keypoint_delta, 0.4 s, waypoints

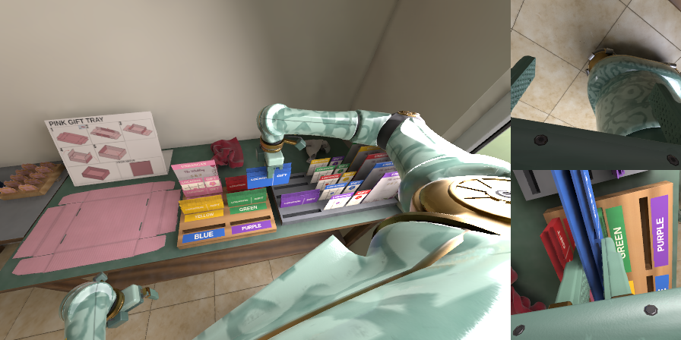R 48 450 392, 0 100 0, 18 0 -98, 13. L -383 699 35, 0 100 0, 85 0 53, 110. Base. Head -32 48. Camera 1434, 0 74 67, 100 0 0

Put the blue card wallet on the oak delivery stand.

R357522401503496525501502534 L500500500 B500500500
